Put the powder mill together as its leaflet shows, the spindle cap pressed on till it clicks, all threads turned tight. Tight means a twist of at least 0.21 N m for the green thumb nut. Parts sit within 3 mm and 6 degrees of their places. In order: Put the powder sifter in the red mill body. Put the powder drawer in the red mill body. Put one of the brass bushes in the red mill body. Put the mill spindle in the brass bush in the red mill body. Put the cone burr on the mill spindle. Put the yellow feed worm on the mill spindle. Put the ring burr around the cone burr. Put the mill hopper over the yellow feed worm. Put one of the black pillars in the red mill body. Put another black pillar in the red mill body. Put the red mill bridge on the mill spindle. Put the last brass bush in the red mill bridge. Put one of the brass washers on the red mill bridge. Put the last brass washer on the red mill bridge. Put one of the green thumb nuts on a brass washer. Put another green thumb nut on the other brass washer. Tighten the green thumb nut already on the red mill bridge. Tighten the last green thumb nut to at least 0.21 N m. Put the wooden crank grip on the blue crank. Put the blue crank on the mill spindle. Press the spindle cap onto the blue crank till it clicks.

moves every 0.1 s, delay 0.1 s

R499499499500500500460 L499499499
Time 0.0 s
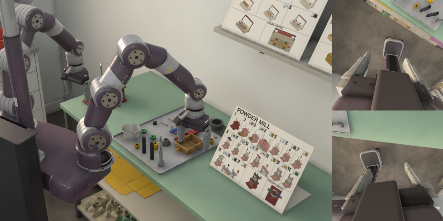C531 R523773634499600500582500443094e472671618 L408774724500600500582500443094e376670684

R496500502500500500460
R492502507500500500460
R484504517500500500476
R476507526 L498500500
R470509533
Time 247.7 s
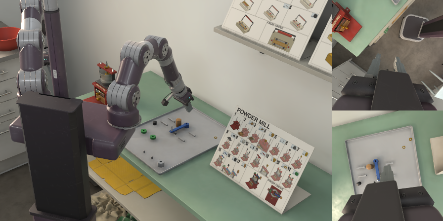C531 R534825774538588529560500420000e491719720 L372787794520598494471500404040e364682748

R551526497505506494500
R551527497505506494500
R551528497504507494500
R550527498504507494500
R549526498504506494500
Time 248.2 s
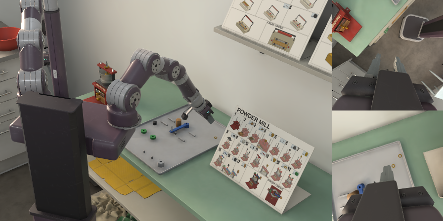C531 R561840773549582529550500414000e502742718 L372787794519598494471500404040e364682748

R544523497503505494500e518543499
R536519498503505495500 Le500501501
R526513498503504496500
R517506499502502497500
R507504499
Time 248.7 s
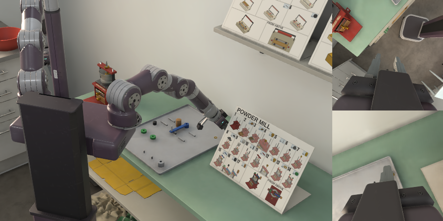C531 R578850771557578528544500410000e509759717 L372787794519598494471500404040e364682748

R503499500
hold
hold
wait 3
R497498500
hold
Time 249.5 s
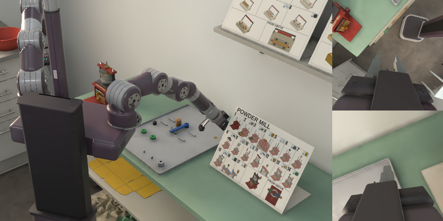C531 R579850772557577528544500410000e509760717 L372787794519598494471500404040e364682748

hold
hold
hold
R499499498
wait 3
R500505498
R502512498
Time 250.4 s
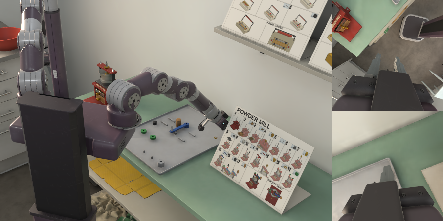C531 R578850772557577528544500410000e509760717 L372787794519598494471500404040e364682748

R502514498
R501511499
R500506499
hold
hold
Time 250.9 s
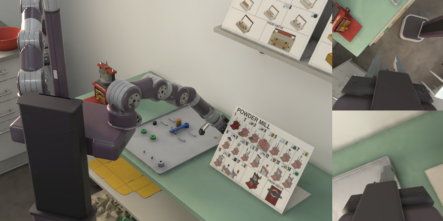C531 R579856772557577528544500410000e509767717 L372787794519598494471500404040e364682748

hold
hold
R499500499
R499501499
R499503498
R499503498
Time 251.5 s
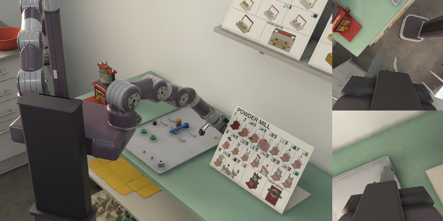C531 R579857772557577528544500410000e509768716 L372787794519598494471500404040e364682748

R499498499
R499498498
hold
R499499498
hold
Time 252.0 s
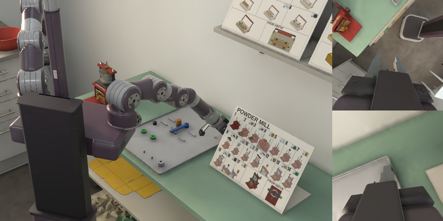C531 R579857772557577528544500410000e509768716 L372787794519598494471500404040e364682748

hold
R495499496
R491499494
R488499493
R487499492
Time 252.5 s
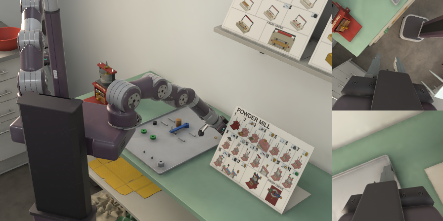C531 R578857771558577528544500410000e508768716 L372787794519598494471500404040e364682748

R487499492500501500500
R486499491
R485499491e491495495 Le501501501
R485499491e493493497 Le500501500
R484500490e493493497 Le501501500
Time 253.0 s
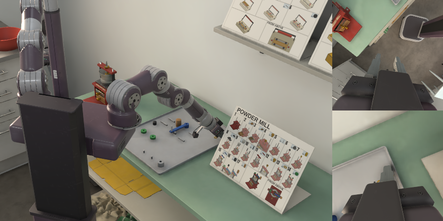C531 R570857767558576528543500410000e502765712 L372787794519598494471500404040e364682748

R484499490e492493496 Le500502501
R483500491e492494496 Le500502501
R483500491e492493497 Le500502501
R483500491e492493497 Le500502501
R484499491e492493497 Le500502501
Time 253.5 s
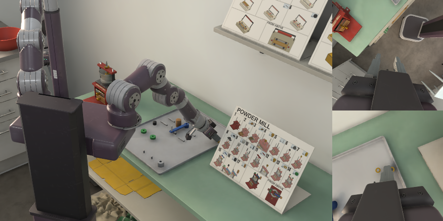C531 R562857762558576528543500410000e497761710 L372787794519598494471500404040e364682747

R486499492e493494497 Le501501500
R489498493e495495498 Le501501500
R493493496e498490501 Le500502501
R498488500500500501526e504484506 Le500502501
R506484509498501504500
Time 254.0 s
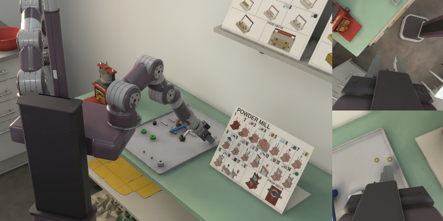C531 R556855760558577528543500410000e495756709 L372787794519598494471500404040e364683747

R512482517496501508500
R513487520495502509500
R513493520495502509500
R510497517496501508500
R508495512498501506500
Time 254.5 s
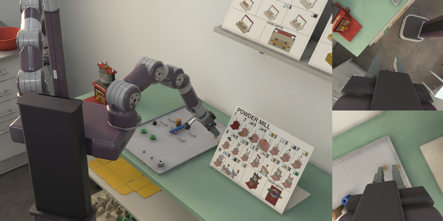C531 R561850768549585521541499409026e506747722 L372787794519598494471500404040e364683747

R505495508499501504500
R502496504
R500497502
hold
hold
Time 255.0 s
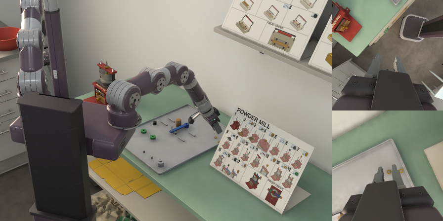C531 R564849772543588518540500408026e509746725 L372787794519598494471500404040e364683747

hold
hold
hold
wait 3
R499503498
R499507498
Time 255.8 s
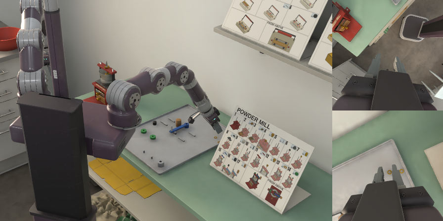C531 R564850772543588519540500408026e509747725 L372787794519598494471500404040e364683747

R499512498
R499515498
R498513498
R499508499
hold
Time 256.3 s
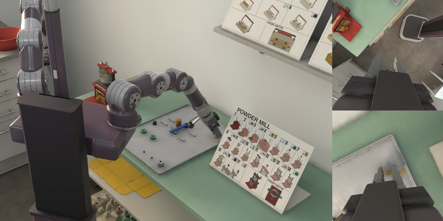C531 R564856772543588518540500408026e508754724 L372787794519598494471500404040e364683747

hold
hold
R499499498
hold
hold
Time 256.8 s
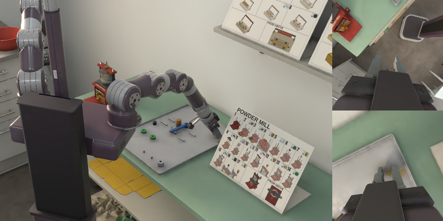C531 R564857772543588519540500408026e508755724 L372787794519598494471500404040e364683747

hold
R499500499
R499501499
R499502499
R499503499
R499503499
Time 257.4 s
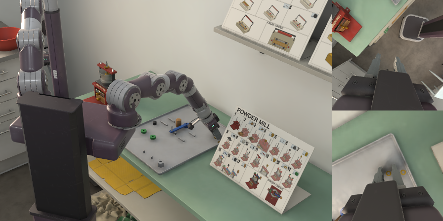C531 R564857772543588519540500408026e508756724 L372787794519598494471500404040e364683747

R499499499
hold
R500499499
hold
hold
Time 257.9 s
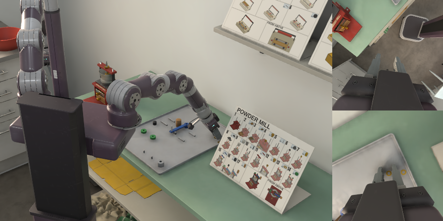C531 R564857772543588519540500408026e508756724 L372787794519598494471500404040e364683747

hold
R499499498
R499499498501500500496
hold
R499499499500500500496
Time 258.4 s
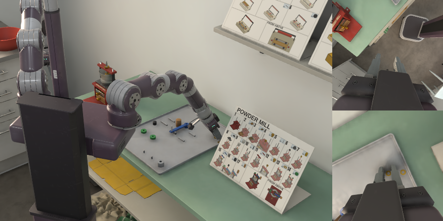C531 R564857772543588519540501408022e508756724 L372787794519598494471500404040e364683747

hold
R499499499500500500496
hold
R499499499500500500496
hold
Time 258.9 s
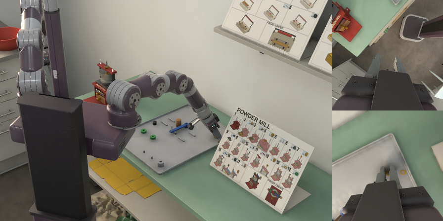C531 R564857772543588519540500408015e508756724 L372787794519598494471500404040e364683747

R499498499
R499492498
R498484498
R492474498
R483466498
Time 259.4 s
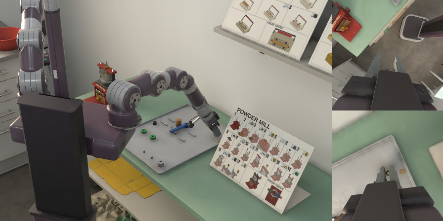C531 R563852772543588519540500408014e508748725 L372787794519598494471500404040e364683747

R471461497
R462461496
R459463495
R459464495
R459464496
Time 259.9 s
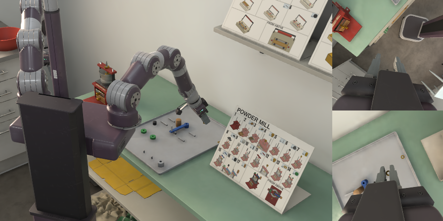C531 R545832771544588520540501408014e498724726 L372787794519598494471500404040e364683747

R459464496
R459464496
R459464496
R460464496
R460464496
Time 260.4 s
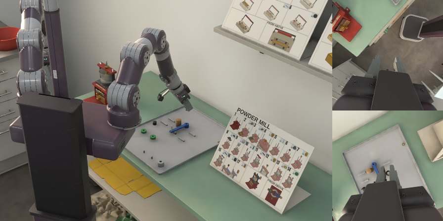C531 R526815770544588520540501408014e486708724 L372787794519598494471500404040e364683747

R461464497
R461464497
R460465496499500501500
R461466497
R466469497e480475492 Le500502501
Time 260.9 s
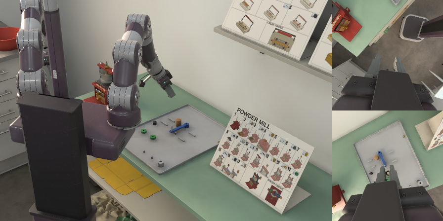C531 R505796769544588520540500408014e472691719 L372787794519598494471500404040e364683747

R472474497
R481483498
R488489498
R495494499
hold
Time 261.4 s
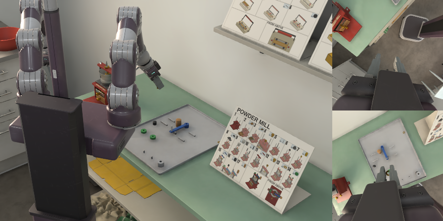C531 R493786769543588519540500408014e464681714 L372787794520598494471500404040e364683747

hold
hold
hold
R501499498
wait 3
B500500499
B500501495
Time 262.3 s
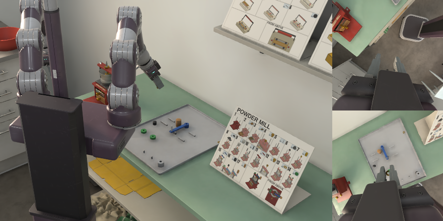C531 R494786769543588519540500408014e464681714 L372787794520598494471500404040e364683747

B500502490
B499503484
B499504479
B499505473
B499506468
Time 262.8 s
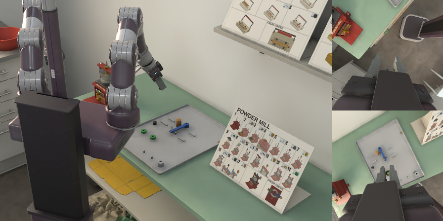C531 R498786764544588517535500406014e465681711 L378787796519598493465500406040e368683750

R501500499 B499508463
B499509458
B499509453
B499510449
B499511444
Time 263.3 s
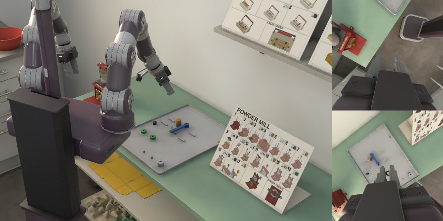C531 R507786753546588510522500403014e468681704 L392787800518598491453500412040e375683755

B499512439
B498512436
B498513432
B499514428
B499515426
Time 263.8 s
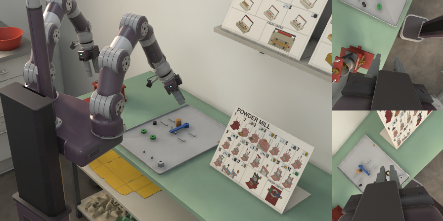C531 R518786730547588500500500400014e469681692 L417787802515598487435500424040e391683762

B498515424
B498515420
B499516418
B499516417
B498517414
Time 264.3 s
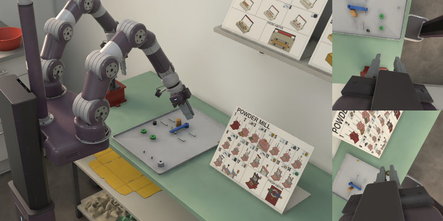C531 R525786695545588485468500405014e466681672 L452787795510598483414500449040e417683766

B498517414
B498517413
B498517412
B499517412
B499518411
